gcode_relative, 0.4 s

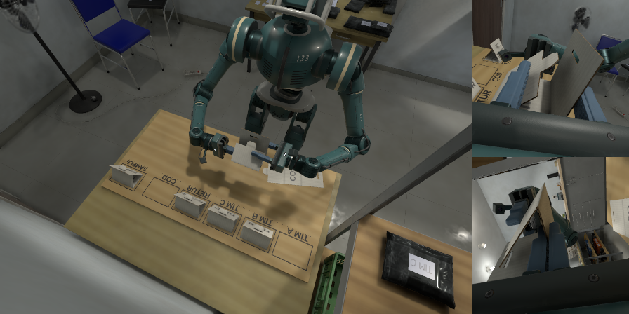R 453 -35 220, 1 100 0, 0 0 -100, 1. L 430 23 275, 0 -100 0, -100 0 1, 48. Base. Camera 929 168 1050, -47 -22 -85, -42 91 0

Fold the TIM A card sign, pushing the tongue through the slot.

T1 G91 G1 X0.0 Y0.0 Z0.0 A0.0 B0.0 C0.0 S0.0
T2 G91 G1 X1.2 Y-2.5 Z-0.9 A-0.1 B-0.1 C-0.1 S45.9
